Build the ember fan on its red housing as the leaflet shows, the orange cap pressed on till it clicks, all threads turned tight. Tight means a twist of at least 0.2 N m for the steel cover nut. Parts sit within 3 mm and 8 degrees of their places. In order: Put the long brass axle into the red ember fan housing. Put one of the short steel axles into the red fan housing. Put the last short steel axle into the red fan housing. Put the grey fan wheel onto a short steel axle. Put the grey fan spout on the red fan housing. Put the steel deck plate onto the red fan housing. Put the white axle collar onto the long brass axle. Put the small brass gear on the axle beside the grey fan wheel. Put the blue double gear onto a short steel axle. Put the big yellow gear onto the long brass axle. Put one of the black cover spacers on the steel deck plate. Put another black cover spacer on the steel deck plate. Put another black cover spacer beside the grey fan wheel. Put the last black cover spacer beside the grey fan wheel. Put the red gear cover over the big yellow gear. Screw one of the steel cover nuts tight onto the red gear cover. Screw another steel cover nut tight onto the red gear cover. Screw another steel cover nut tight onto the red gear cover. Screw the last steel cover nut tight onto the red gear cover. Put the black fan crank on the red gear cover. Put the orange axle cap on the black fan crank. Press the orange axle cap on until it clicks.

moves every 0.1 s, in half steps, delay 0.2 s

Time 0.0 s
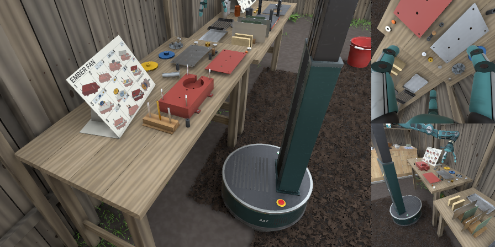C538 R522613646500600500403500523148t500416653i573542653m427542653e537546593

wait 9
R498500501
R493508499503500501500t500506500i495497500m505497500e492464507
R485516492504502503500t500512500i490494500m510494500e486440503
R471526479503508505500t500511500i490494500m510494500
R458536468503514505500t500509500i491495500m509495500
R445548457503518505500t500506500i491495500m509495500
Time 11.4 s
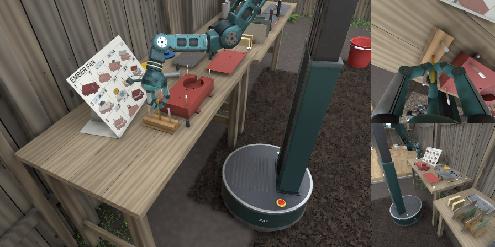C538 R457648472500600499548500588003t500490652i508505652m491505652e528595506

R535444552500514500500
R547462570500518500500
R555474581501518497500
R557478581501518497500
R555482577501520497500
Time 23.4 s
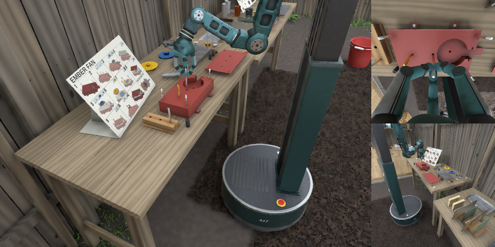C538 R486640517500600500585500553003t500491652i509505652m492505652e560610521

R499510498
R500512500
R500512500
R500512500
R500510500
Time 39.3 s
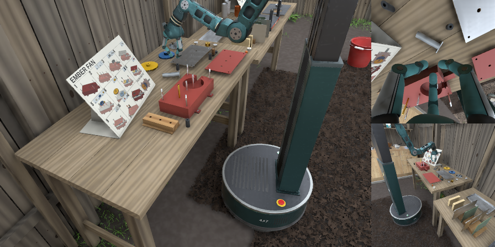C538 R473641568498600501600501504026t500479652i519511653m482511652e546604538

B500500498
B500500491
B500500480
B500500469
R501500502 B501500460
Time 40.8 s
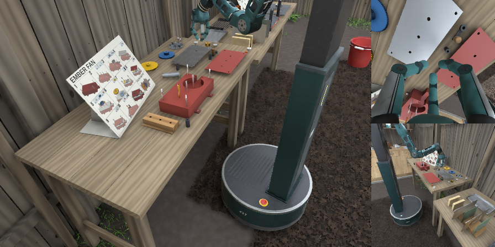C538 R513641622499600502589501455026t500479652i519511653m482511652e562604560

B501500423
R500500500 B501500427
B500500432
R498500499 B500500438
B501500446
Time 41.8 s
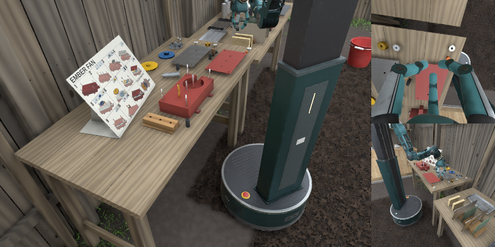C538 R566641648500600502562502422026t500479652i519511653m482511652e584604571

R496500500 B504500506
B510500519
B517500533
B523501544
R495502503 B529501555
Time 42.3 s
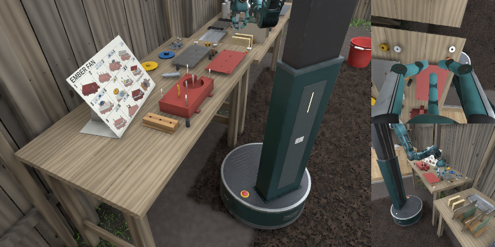C538 R560641650500600502565502424026t500479652i519511653m482511652e580604573

B533502563
B537502570
B540503574
R498500499 B542503577
B542503578
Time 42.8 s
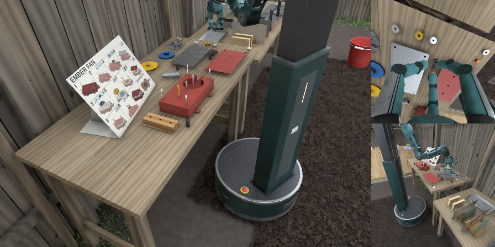C538 R520641653499600502581502441026t500479652i519511653m482511652e559604584

B541503577
R498500499 B539503574
B537503569
B533502561
B528502551
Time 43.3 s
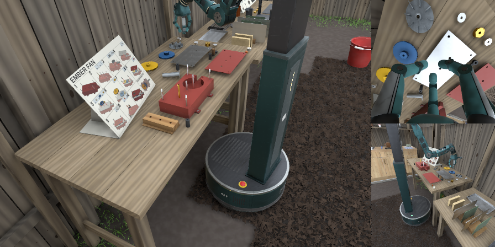C538 R474641646499600502594501466026t500479652i519511653m482511652e530604590

R503498500 B522501541
B516501530
R506498500 B510501518
R506498500
hold
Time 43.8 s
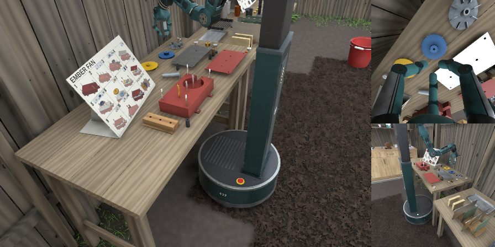C538 R452641637499600502598501480026t500479652i519511653m482511652e516604590

hold
hold
hold
hold
R502506509500502500500 B500500500
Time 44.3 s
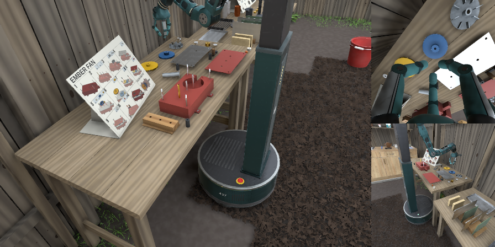C538 R453641637499600502598502480026t500479652i519511653m482511652e516604590

R509510522500506500500
R515518540499512499500
R519526556499516499500
R525536575497520500500
R532542588499524499500
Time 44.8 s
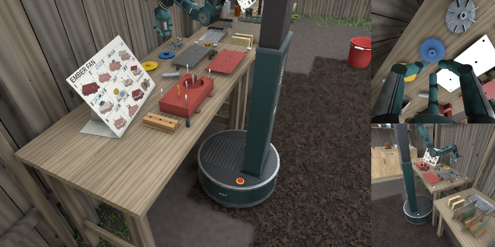C538 R455645645500600501596501472026t500479652i519511653m482511652e516603593

R534546593500526500500
R534544591500526500500
R532538579501522501500
R526530563503518500500
R519522545501514499500
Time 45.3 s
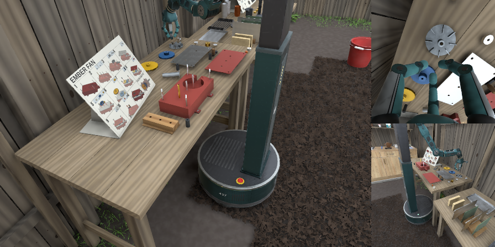C538 R464656668500600499588500452026t500479652i519511653m482511652e516598605

R512512527501510499500
R504506513
hold
hold
R500498500
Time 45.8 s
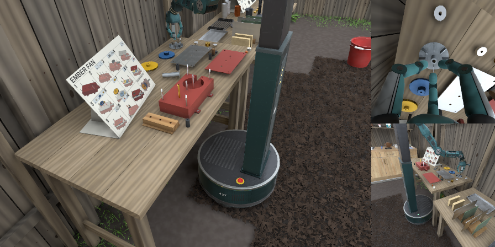C538 R467660675500600500584500445026t500479652i519511653m482511652e515595609

R501500499
R501508499
R501520499
R501534499501500501500
R501542499
R501538499
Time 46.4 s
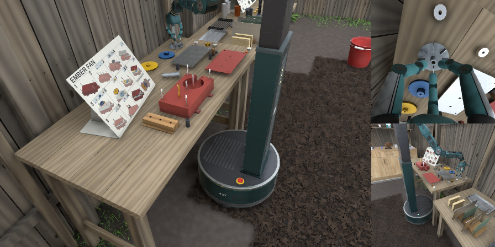C538 R467664674500600500584500445026t500479652i519511653m482511652e516595609

R500526500
R500512500
hold
R501502499
hold
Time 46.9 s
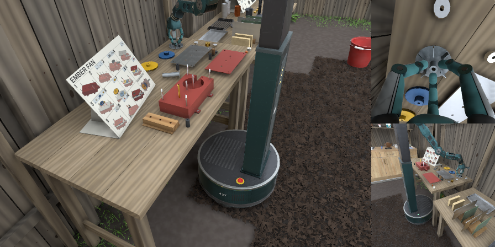C538 R467669674500600500584501445025t500479652i519511653m483510652e515594610

Rt500503500i497498500m501500501
Rt500505500i495497500m503498501
Rt500505500
Rt500505500i495497499m504498500
Rt500505500i495497500m505497500
Rt500499500i499499500
Rt500503499i496498498m504498498
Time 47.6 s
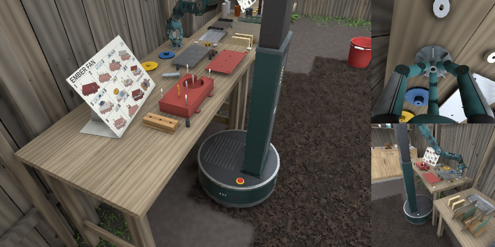C538 R467670674500600500584500445015t500484653i514508653m486508653e515594610

Rt500506497i492495495m507496495
Rt500509496i490494494m509495494
Rt500507497i492495496m507496496
Ri492495496
hold
Ri492495495
Rt500507497i492495495
Ri491495495m508495496
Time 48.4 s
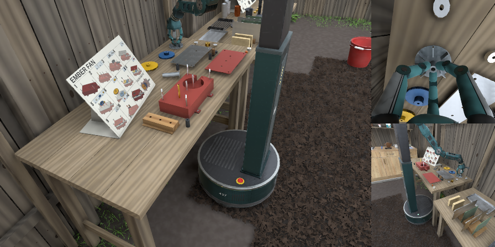C538 R467670674500600500584501445013t500485653i513507653m488507652e515594610

R500498500
R500490500t500507496i491494495
R500480500t500508496i491494495m508495495
R500476500i491494495
R500476500i490494495m509495495
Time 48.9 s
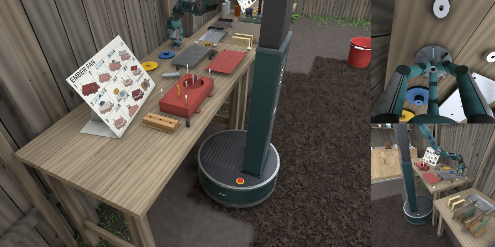C538 R467668674500600501584501445013t500485652i513507652m488507652e515594609

Rt500509496i489493494m510494495
R500494500i489493494
Ri489493494
Ri490493494
hold
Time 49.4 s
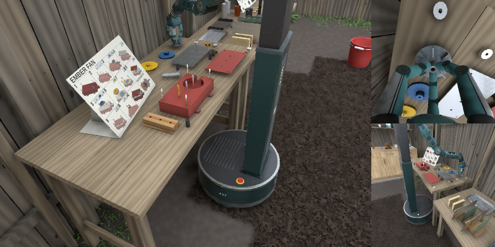C538 R467664674500600500584501445012t500485652i513507652m488507652e516595609

R500490500e499488501
R500472500e499472501
R500458500e500460500
R501452499e500456500
R501458499e500454500
R500470500e499464501
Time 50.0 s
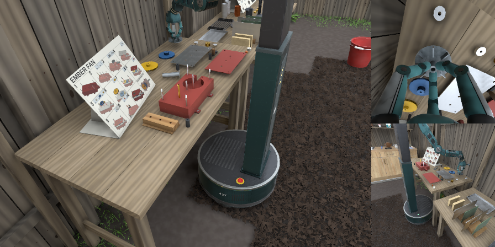C538 R467657674500600500584500445012t500485652i513507652m488507652e516588609

R500486500i490493494
Ri490493494
Ri490493494
Ri490493494
Ri490492494
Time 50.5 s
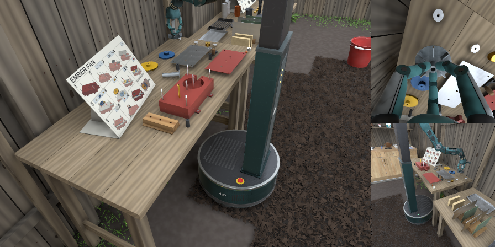C538 R467653674500600500584501445012t500485652i513507652m488507652e516583609

R500500497i490492494
R500498492500496500500i490492494
R501496480500490500500i490492494
R504494463499484499500i490492494
R506492448499478499500i490492494
R507490431499470499500i490492494
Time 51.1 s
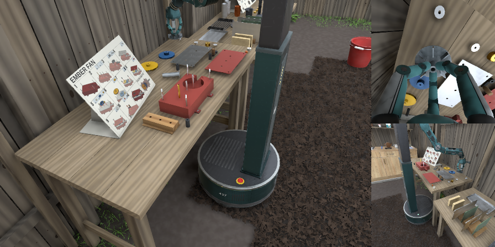C538 R468652670500600500587500451012t500485652i512507652m488507652e517586606

R511486420500466500500i490492494
R512486413500464500500i490492494
R512486410499462499500i490492494m509494495
R511486411499462499500i490492494m509494495
R511486411497462500500i490492494m509494495
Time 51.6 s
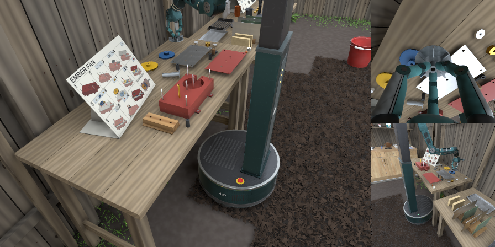C538 R470649649501600501598500480012t500485652i512507652m488507652e525594591

R512486413497462500500i490492494m509494495
R514484414499462499500i490492494m509494495
R512484416499464499500i490492494m509494495
R512484416499464499500i490492494m509494495
R512484416499462499500i490492494m509494495
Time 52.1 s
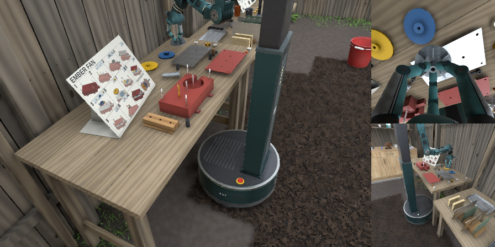C538 R474645626501600501599499514012t500485652i512507652m488507652e532599578

R513484417497462500500i490492494m509494495
R513484417497462500500i490492494m509494495
R515484416499464501500i491492494m509494495
R517486412499464501500i491492495m509494495
R518486410499462499500i491492495m509494495
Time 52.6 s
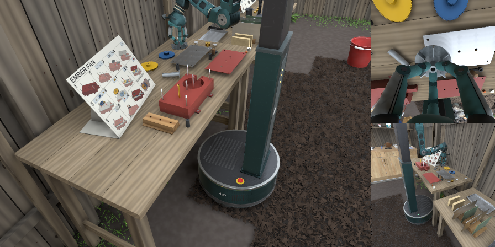C538 R477641604501600501588499547012t500485652i513507652m488507652e539600568

R519484409499462499500i491492494m509494495
R521484410497462500500i490491494m509494495
R522484412497464500500i490491494m509494495
R521484413497464500500i491492494m509494495
R519486414497462500500i491492494m509494495
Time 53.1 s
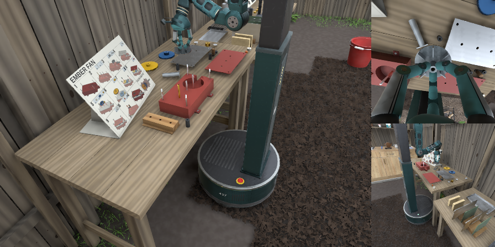C538 R483637580501600501567499575012t500485652i513507652m488507652e548600561

R518488419497462500500i491491494m509494495
R516488423499464501500i491492495m509494495
R515488424499464501500i491491495m509494495
R512490427499462499500i491491494m509494495
R511492430499462499500i490491494m509494495
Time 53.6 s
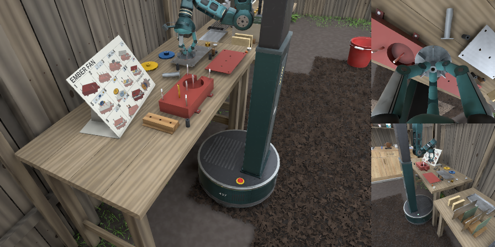C538 R487633558500600500537500593012t500485652i513507652m488507652e554600563

R513496431497462500500i490491494m509494495
R514498430499464501500i491491494m509494495
R517504430499464501500i491491494m509494495
R518510434499466499500i491491494m509494495
R516526450499472499500i491491494m509494495
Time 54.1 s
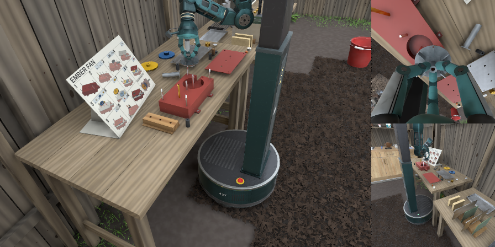C538 R491633539500600501504499600012t500485652i513507652m488507652e552600566

R511538465499480501500i491491494m509494495
R505536482499490501500i491491494m509494495
R503526494i491491494m509494495
Ri491491494m509494495
R501504501i491491494m509494495
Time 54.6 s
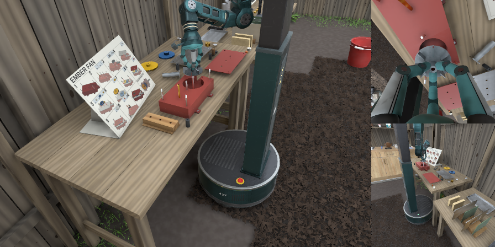C538 R494640531500600500488500599012t500485652i513507652m488507652e552600568

Ri491491494m509494495
Ri491491494m509494495
R497500500i491491494m509494495
R499504501i491491494m509494495
R497508503497500500500i491491494m509494495
R497510503i491491494m509494495
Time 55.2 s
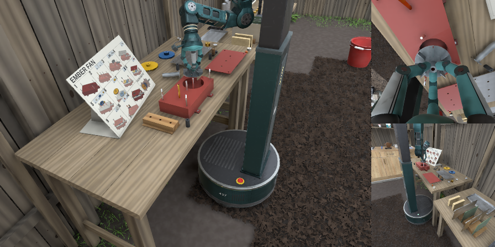C538 R494641531500600500488500599012t500485652i513507652m488507652e553600568

R499510501i491491494m509494495
R500510500i491491494m509494495
R500512500i491491494m509494495
R500512500i491491494m509494495
R500510500i491491494m509494495
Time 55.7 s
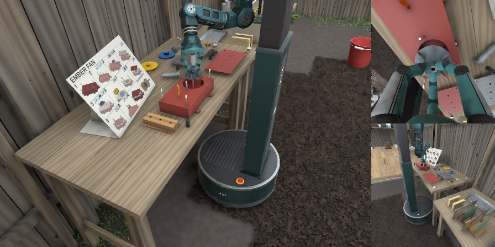C538 R493644531500600499488501599012t500485652i513507652m488507652e553600568

R500510500i491491494m509494495
R500510500i491491494m509494495
R500510500i491491494m508494495
R500512500i491491494m508494495
R500512500i491491494m508494495
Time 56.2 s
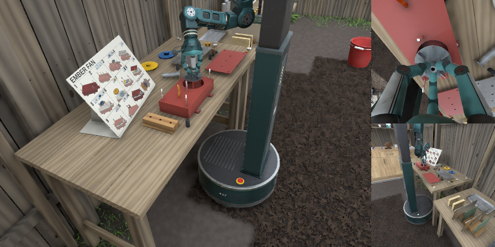C538 R493647531500600499488501599012t500485652i513507652m488507652e554600568

R500510500i491491494m508494495
R500510500i491491494m508494495
R501512501i491491494m508494496
R501512501i491491494m508494496
R500510500i491491494m508494496
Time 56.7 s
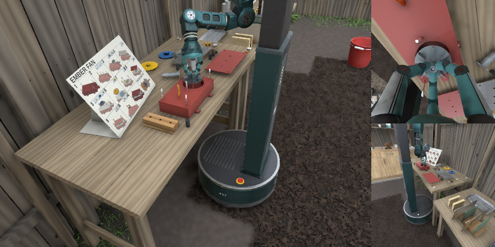C538 R493651531500600499488501599012t500485652i512507652m488507652e554600568

R500510500i491491494m509494495
R500510500i491491494m509494495
R500512500i491491494m508494495
R500512500i491491494m508494495
R500510500i491491494m508494495
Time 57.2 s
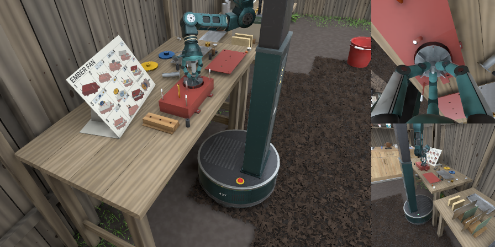C538 R493654531500600499488501599012t500485652i512507652m488507652e554600568

R500510500i491491494m508494496
R500510500i491491494m508494496
R500512500i491491494m508494496
R500512500i491491494m508494495
R500510500i491491494m508494495
